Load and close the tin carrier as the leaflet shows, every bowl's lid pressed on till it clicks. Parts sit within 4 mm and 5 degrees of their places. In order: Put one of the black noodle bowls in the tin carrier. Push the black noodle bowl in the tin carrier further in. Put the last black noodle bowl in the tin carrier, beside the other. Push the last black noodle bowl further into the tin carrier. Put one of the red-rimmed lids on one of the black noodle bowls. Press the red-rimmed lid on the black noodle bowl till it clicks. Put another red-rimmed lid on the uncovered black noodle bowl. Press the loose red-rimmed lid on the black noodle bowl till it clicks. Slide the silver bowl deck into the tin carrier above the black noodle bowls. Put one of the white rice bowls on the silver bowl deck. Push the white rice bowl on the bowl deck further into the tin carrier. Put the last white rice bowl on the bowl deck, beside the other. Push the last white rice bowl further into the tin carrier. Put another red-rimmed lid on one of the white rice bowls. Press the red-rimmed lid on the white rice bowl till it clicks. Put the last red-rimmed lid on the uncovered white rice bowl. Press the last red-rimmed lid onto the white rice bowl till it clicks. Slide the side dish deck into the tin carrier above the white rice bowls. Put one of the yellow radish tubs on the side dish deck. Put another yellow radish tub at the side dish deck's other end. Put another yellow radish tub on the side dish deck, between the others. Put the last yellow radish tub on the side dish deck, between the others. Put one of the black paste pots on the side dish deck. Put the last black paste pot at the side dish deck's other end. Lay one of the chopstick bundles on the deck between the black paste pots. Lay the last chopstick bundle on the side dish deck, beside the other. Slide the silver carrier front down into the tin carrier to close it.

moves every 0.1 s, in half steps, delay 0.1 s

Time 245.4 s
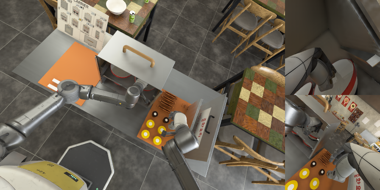C569 R570691284500600500528500596028t515528634i525572635m506573635r489543571e578634171 L544715358526587543456550425000t522453587i519449634m507453580r489456572e430692319

L490512500
L488510502
L488510504
L488508504
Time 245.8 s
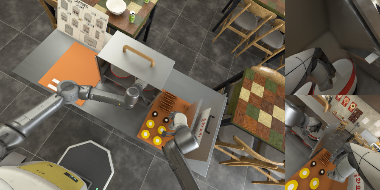C569 R570691283500600500528500596028t515528634i525572635m506573635r489543571e578634171 L543715357526586543456551426000t522453587i518446635m507453580r489456572e429693319

L490504504
L492494504i500502499
L494482502i500503499
L496474500
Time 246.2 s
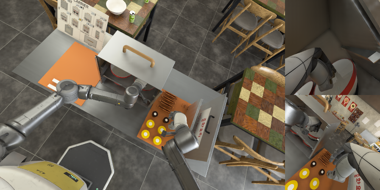C569 R570691284500600500528500596028t515528634i525572635m506573635r489543571e578634171 L542715358526587543456550425000t522453587i519449634m507453580r489456572e429693319

L496470498
L496480498i500498501
hold
L498498498
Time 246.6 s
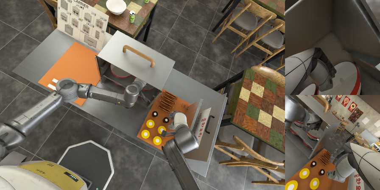C569 R570691284500600500528500596028t515528634i525572635m506573635r489543571e578634171 L542710358525587543456550425000t522453587i519449634m507453580r489456572e429691320

hold
hold
hold
L486494484e494498504
L475492468e486502508
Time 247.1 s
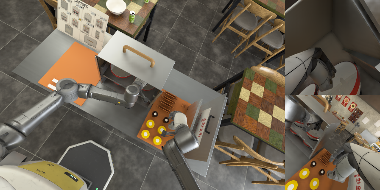C569 R570691284500600500528500596028t515528634i525572635m506573635r489543571e578634171 L542710358525587543456550425000t522453587i519448634m507453580r489456572e429691320

L463490451e480510508
L453488437e476516506
L445486423e476518504
L442484417e478520502
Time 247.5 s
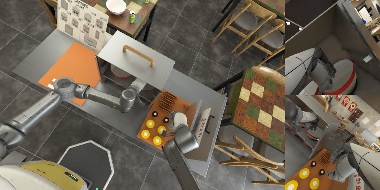C569 R570691284500600500528500596028t515528634i525572635m506573635r489543571e578634171 L536709348526586543456550426000t522453587i519448634m507453580r489456572e424693322

L445486419e484518500
L449486429
L459490445
L471492461
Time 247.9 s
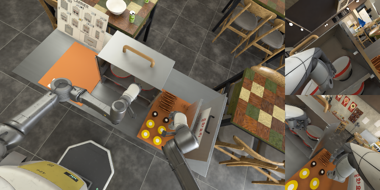C569 R570691284500600500528500596028t515528634i525572635m506573635r489543571e578634171 L525706332526586543456551426000t522453587i519448634m507453580r489456572e420697322

L484494476
hold
L496498496
hold
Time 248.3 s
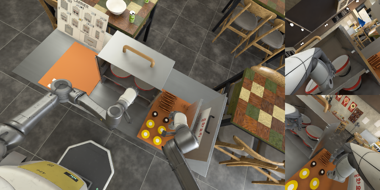C569 R570691284500600500528500596028t515528634i525572635m506573635r489543571e578634171 L521705327526586543456550425000t522453587i519448634m507453580r489456572e419699322

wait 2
Rt500499501i500502501
Rt498491502i501512502m500506501r500499505
Rt496478502i500526502m500519502r499501526
Rt495468499i499530500m500528502r498529554
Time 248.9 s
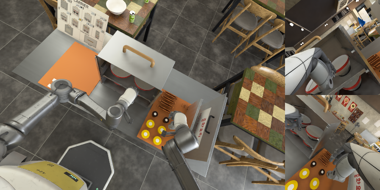C569 R570691284500600500528500596033t514526635i526576637m507574635r489543572e578634171 L521705327525587543456550425000t522453587i519448634m507453580r489456572e419699322

Rt496471497i499526497m500530499r498559553
Rm500522498r501559530
Ri500507498r501537506
Rr501518498
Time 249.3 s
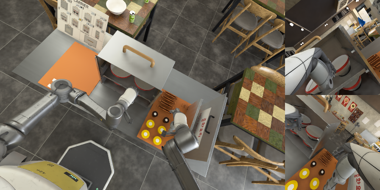C569 R570691284500600500528500596102t509491633i525610635m507608636r487594633e578634171 L521705327525587543456550425000t522453587i519448634m507453580r489456572e419699322

Rr500510499
Lt500499502i499497501m500500501
Lt498501519i499482504m500499512r500502505
Lt493519541i501465505m499490534r499499526
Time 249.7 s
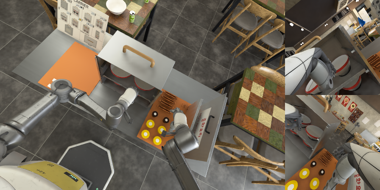C569 R570691284500600500528500596104t509490633i525613635m507613636r488613632e578634171 L521705327525587543456550425000t522453587i519448635m507453580r489456572e419699322

Lt489543543i502455501m499460549r498470553
Lt489553525i505461498m500444540r498440552
Li502472495m501454518r500440530
Lt497518498i504484496m501474502r502465507
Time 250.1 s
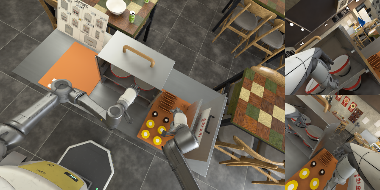C569 R570691284500600500528500596104t509490633i525613635m507613636r488613632e578634171 L521705327525587543456550425064t512491635i520404639m505418632r487429626e419699322

Lt499507499i503492498m501486500r501483498
Lr500490498
hold
Lm500499500 B496498499
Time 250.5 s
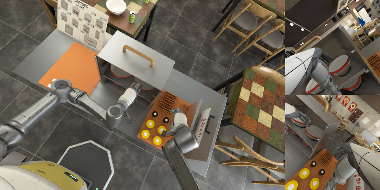C569 R570691284500600500528500596104t509490633i525613635m507613636r488613632e578634171 L521705327525587543456550425104t509510633i524389635m507388635r489389632e419699322

B486491498
B473483496
B461476495
B456474493
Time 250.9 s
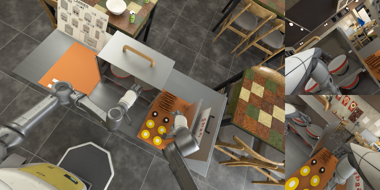C569 R571691278500600499529501596104t509490633i525613635m507613636r488613632e579634163 L522706322526587542456549425104t509510633i525388635m507387635r488386631e421699315

B459475494
B468480495
B482489497
hold
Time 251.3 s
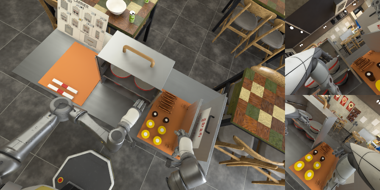C569 R574690253500600501530500595104t509490633i525613635m507613636r488613632e580634142 L526704297526586543454551427104t509510633i525388635m507387635r488386631e424699296

hold
hold
hold
hold
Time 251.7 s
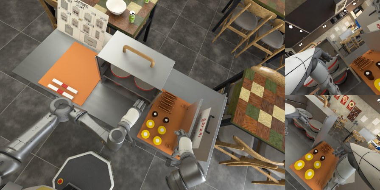C569 R574691255500600499530501595104t509490633i525613635m507613636r488613632e580634141 L526706299526587542454550426104t509510633i525388635m507387635r488386631e424699295

hold
hold
hold
hold
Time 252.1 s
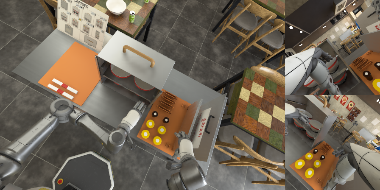C569 R574691252500600500531500595104t509490633i525613635m507613636r488613632e579634140 L526705297526587543454550427104t509510633i525388635m507387635r488386631e424699295

hold
R500500498504510498500t501504501i500495501m500498500r500498500 L492498490510500504500t501496501i500502501m500502500r500502500
R502502502510520496500t501508501i500492501m500494500r500495500 L488502486522498508500t501492501i500505501m500505500r500506500
R504508506514532496500t502510501i500490501m500491500r500492500 L482506480538498513500t502490501i500508501m500509500r500509500
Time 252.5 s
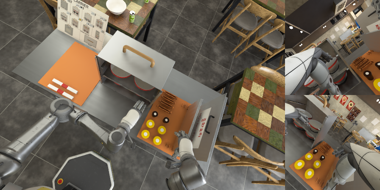C569 R574691253500600501533499594104t509491633i525611635m507613635r488612632e580634140 L526705297526586544454551427104t509509633i525388635m507388635r488387631e425699295

R506510508518542494500t502510500i500490500m500490500r500490500 L478510476548496517500t502490500i500509500m500510500r500510500
R506512512522552492500t502509500i500490500m500490500r500489500 L473512470556496521500t502490500i500509499m500511500r500510500e526478496
R508514512524556492500t502509500i500490500m500489500r500489500 L471516469560496523500t501497500i500509499m500510500r500505500e530478493
R510514514526556492500t502510500i500490500m500489500r500490500 L469516471564496525500t501497500i500503500m500505500r500505500e522506486
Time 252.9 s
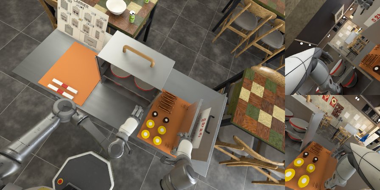C569 R577693255506599512558487580079t511504634i525598636m507601635r488601632e581637142 L521707293515570570449566446080t511496634i525400636m507400635r488399631e428696294

R510516516526556490500t502510500i500490500m500489500r500490500 L469518471564496525500t500498500i500503500m500503500r500505500e512538476
R518518524524558490500t502510500i500490500m500489500r500490500 L469518471562496525500t500490500i500505500e501552472
R531522533524558490500t502509500i500489500m500489500r500489500 L468518475562494525500t500501500i500501500r500501500e490554476
R547526543524558490500t501509500i500494500m500489500r500489500 L468518475564494523500t500497500i500502500m500502500r500501500e482552480
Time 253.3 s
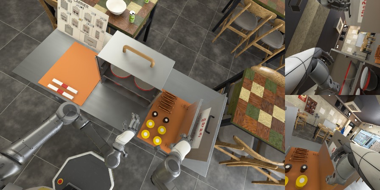C569 R581696259519595525583471547054t513516634i525585636m507586636r488587632e584645153 L515709288505533594437574477069t512491634i525406635m507406635r488405631e431701290

R557532551524556490500t501503500i500494500m500495500r500495500 L468520475564496523500t500503500i500499500m500501500e474550484
R565534557522556490500t500503500m500497500r500496500 L468520477564496525500e464548489
R569532561522558490500t500499500 L466520479564494525500m500499500e456544493
R569526561524558490500t500506499i500496499m500497499 L466518481564496523500e450540497
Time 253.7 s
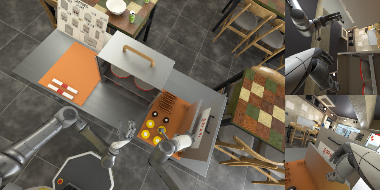C569 R593702270536589530592461505038t514523634i525576636m507577636r488578632e584656172 L509711283500489599425566507068t512491634i525407635m507407635r488406631e425711287

R567522557524556490500t500501500i500500499m500499500 L466518481564496523500e442534503
R563512549522554490500t500502500i500501500 L464518483564496525500e440526507
R557502541520550492500 L464518483566494525500e452502519
R545496529518540492500 L464516485566496523500
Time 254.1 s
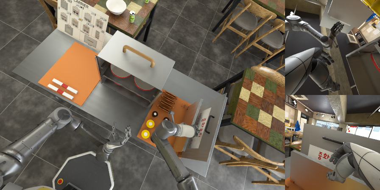C569 R608707282552581526583459463034t514525634i525575635m507575635r489576632e579666192 L503713278502447585415544530069t512492634i525407635m507406635r488406631e414718287

R530496519512528494500 L466514485564496523500
R516496508506514496500 L466512487564496523500
L464510487564494523500
R496496498 L462508487566494523500e477438540
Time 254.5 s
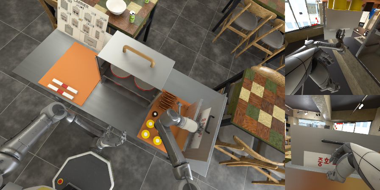C569 R616707286560577521571460443034t514526634i525576636m507576636r489576632e574670203 L496715273513416553409512541069t512492634i525407635m507406635r488406631e408712294

R496496498500500500500 L462508487564496523500e479432540
L466506489560496523500
L470506491554496519500
L476502492542498513500
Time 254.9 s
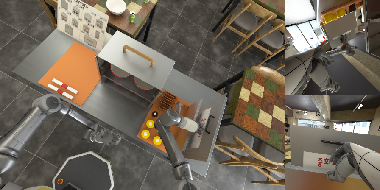C569 R616707286560577521571460442034t514526634i525576636m507576636r489576632e574670203 L490717269527405512409478536069t512492634i525407635m507406635r488406631e403699302

L482500494530498509500
L490498496518498506500
hold
L498498498502500500500
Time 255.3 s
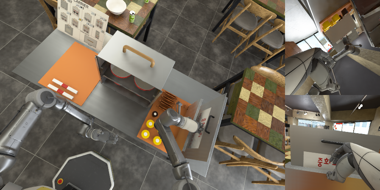C569 R616706286560577521571460442034t514526634i525576636m507576636r489576632e574670203 L487718267535407491411464527069t512492634i525407635m507406635r488406631e400691305

hold
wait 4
R498496500
hold
hold
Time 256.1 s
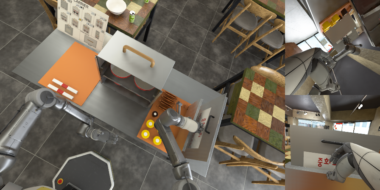C569 R616706286560577521571460442034t514526634i525576636m507576636r489576632e574670203 L487718267535407490411463527069t512492634i525407635m507406635r488406631e400691306

R498498498
hold
R498502498
R498508498
R498518498
R498528498
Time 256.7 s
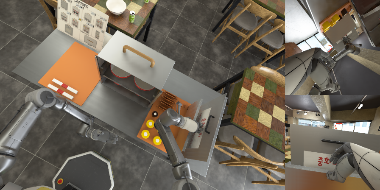C569 R616708286560577521571460442034t514526634i525576636m507576636r489576632e574671203 L487718267535407490411463527069t512492634i525407635m507406635r488406631e400691306

R498534498e492518512
R498534498502502498500e492514508
R498528498
R498524498
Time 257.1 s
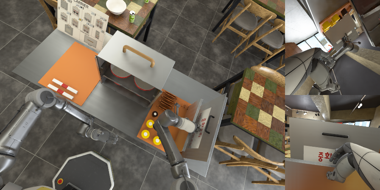C569 R616715286561577521571460442034t514526634i525576636m507576636r489576632e573674203 L487718267535407490411463527069t512492634i525407635m507406635r488406631e400691306

R498514500
hold
hold
hold
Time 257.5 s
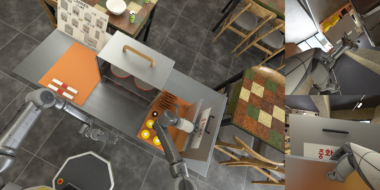C569 R616718287561576521571460441034t514526634i525576636m507576636r489576632e573676204 L487718267535407490411463527069t512492634i525407635m507406635r488406631e400691306

Rt500503500i500496500m500496500r500496500
Rt501504500i500494500m500495500r500494500
Rt501504500i500494500m500494500r500494500
Rt501504500i500494500m500494500r500494500
Ri500494500m500494500r500494500
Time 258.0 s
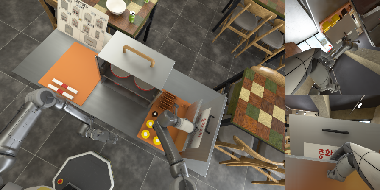C569 R616718287561576521571460442024t515530634i525570636m507570636r489570632e573676204 L487718267535407490411463527069t512492634i525407635m507406635r488406631e400691306

Rt501503501i500494500m500494500r500494500
Rt501504501i500494500m500494500r500494500
Rt501504500i500499500m500494500r500494500
Rt501507499m500494499r500494499
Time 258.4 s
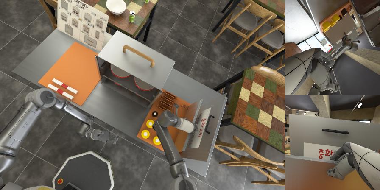C569 R616718286561576521571460441014t516533635i525564636m507562636r489562632e573676204 L487718267535407490411463527069t512492634i525407635m507406635r488406631e400691306

Rt500502499m500494499r500494499
Rt501510498i499492498m500498499r500498499
Rt503526490i497482493m499495497r500495498
Rt505541480i496476489m499492494r500493497
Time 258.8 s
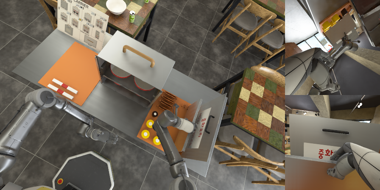C569 R616718286561577521571460442009t516535635i525563636m506556634r488560632e573676204 L487718267535407490411463527069t512492634i525407635m507406635r488406631e400691306

Rt506544477i496475488m499491495
Rt506543477i496476489r501492497
R498494496500500500500t505542478r501492496
R498494496500498500500t505541478
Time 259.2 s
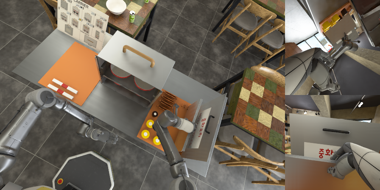C569 R616718287560577522572461442004t516538634i524561635m505554633r489559632e573676204 L487718267535407490411463527069t512492634i525407635m507406635r488406631e400691306

R498494496502496502500t505541478
R498494496504494504500t505542478
R498496494504490506500t505541478
R498496494506488506500t505541478i498478490r500493497
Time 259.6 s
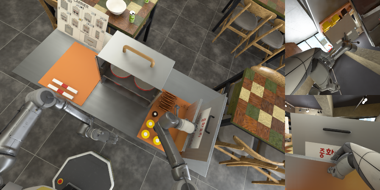C569 R616718287555579526576465445003t516538634i523560634m505553633r489559631e574675201 L487718267535407490411463527069t512492634i525407635m507406635r488406631e400691306

R498496494506488508500t505541478i498479491
R498494494506490508500t504541478i498480491
R498494494504490506500t504541478i496481491
R496494496504490506500t504541478
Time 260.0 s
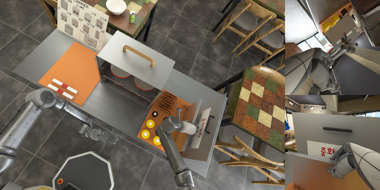C569 R616718287547581534583473450001t517538634i524558634m505553632r489558631e577674195 L487718267535407490411463527069t512492634i525407635m507406635r488406631e400691306

R496494496502492504500t504541478i496482492r500495498
R496492496502494502500t504541478i492483493 L496498498
Rt504541478i492483492
R496490496500496500500t504540478i494482491
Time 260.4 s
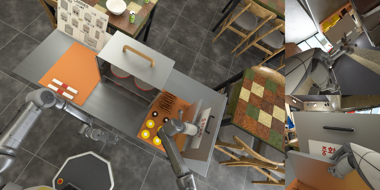C569 R616719287542582539586478454000t517539633i524558634m505553632r489557630e579673191 L487718267535407490411463527069t512492634i525407635m507406635r488406631e400691306

R496490496502492502500t504540479
R498486496504486506500t504540479
R500482496506482510500t504541478i491483492
R500478496508478512500t504541478e513476464
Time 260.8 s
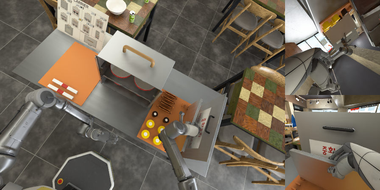C569 R616718286535583543590484459000t517538634i530556633m505552632r489556630e580672187 L487718267535407490411463527069t512492634i525407635m507406635r488406631e400691306

R496474498508478512500t504541478
R492470500506480508500t504541478
R490470502502484502500t504541478
R486466504498490498500t504540478
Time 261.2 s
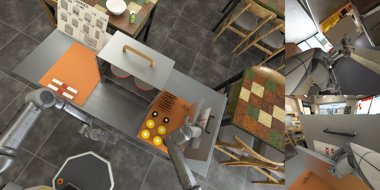C569 R615714286521583552596493471000t517539633i529555633m505552632r489555629e583667179 L486718267535407490411463527069t512492634i525407635m507406635r488406631e399691306

R480456506496494492500t504540478
R472450503496492490500t504540478m501493496
R464446495496488488500t504540478
R452444481496478490500t504540478
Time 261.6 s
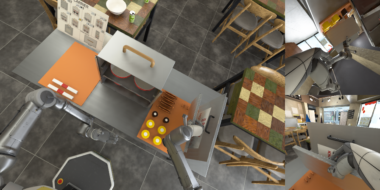C569 R611706287522583551597488477000t517539633i529554633m506553632r489557630e583664179 L487718267535407490411463527069t512492634i525407635m507406635r488406631e400691306

R437444467496468490500t504540478m499494497e509460448
R427444455498458492500t504540478
R419444447498450492500t504540478r500495498
R415446444498446494500t504540478
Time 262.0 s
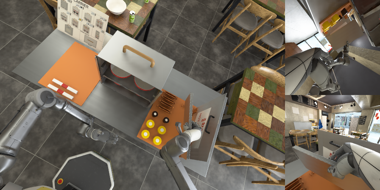C569 R598695280515583554598481501000t517539633i529554633m507553632r489557630e585657168 L487718267535407490411463527069t512492634i525407635m507406635r488406631e400691306

R413446442500444494500t504540478i492485493
R429456455500456496500t504541478
R462476477t504540478i493484492
R488492494500492500500t504540478
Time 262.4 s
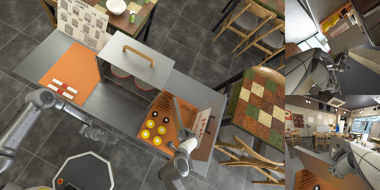C569 R583686270501583556592477533000t517540633i527555634m507553632r489556630e584648149 L486718266535407490411463527069t512492634i525407635m507406635r488406631e400691306

R498498502500498500500t504539478i496484492m499493496
R498496500t504538479i500484493m499492496
Rt503538479i499483492
R478482484500488498500t503538479
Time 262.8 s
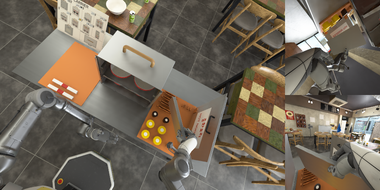C569 R583686271500583556591477534000t517541633i525556634m507554633r489557630e584648147 L487718267535407490411463527069t512492634i525407635m507406635r488406631e400691306

R445464465502468496500t503538479
R423450449502452494500t503538479
R415448448504446492500t503538479m499491495
R417450455504444494500t503538479r500494498
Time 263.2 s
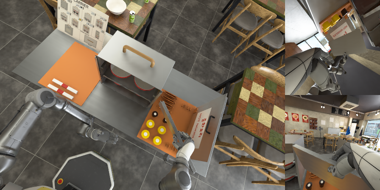C569 R572679264489582556580474554000t517541633i526555634m507554633r489557631e581642137 L487718267535407490411463527069t512492634i525407635m507406635r488406631e400691306

R425456469504444494500t503538479
R432460483504444494500t503539479
R436466493504444496500t503539478m498492495r501493497
R438468499506444496500t503538478
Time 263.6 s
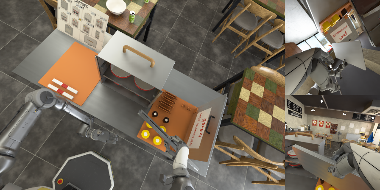C569 R556672258472582550552469580000t517541633i527555634m508554633r488557631e575635125 L487718267535407490411463527069t512492634i525407635m507406635r488406631e400691306

R442466501508446496500t503538478m498491495
R446468501508448498500t503538479
R450470503506452498500t503538479
R450472503506454498500t503538479m500490495
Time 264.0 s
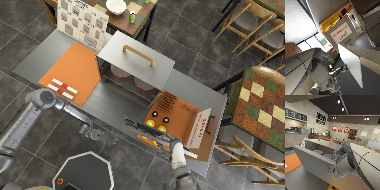C569 R545666258457581540519464592000t517540633i527555634m505554632r489557631e575632126 L487718267535407490411463527069t512492634i525407635m507406635r488406631e400691306

R444472503506452498500t503539479m501490494
R440470503508448498500t503539479m501489494
R440470503508444500500t503539479m501490494
R444474505508444500500t503539478m497493496
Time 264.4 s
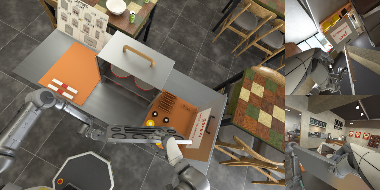C569 R533661258446580527486460590000t517540633i526555634m509554632r489557631e577632134 L487718267535407490411463527069t512492634i525407635m507406635r488406631e400691306

R454482505508444502500t503539478i495485492
R464490505508442502500t503539478m498492495
R474498504508442504500t503539478m499491495e524572598
R478504504506444504500t502538479i498484492e518586606
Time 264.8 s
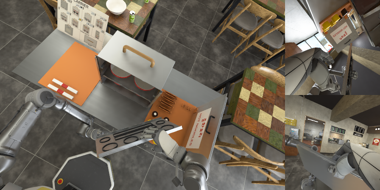C569 R525658258439579509452454575000t517541633i523557634m506554632r489555630e582640149 L487718267535407490411463527069t512492634i525407635m507406635r488406631e400691306

R482510504506444504500t502538479r500497499e510596610
R482510504504444504500t502538479e500598620
R482510506504444506500t502538479i499484493e486596626
R480512506504444506500t502538479r500496498e474594624
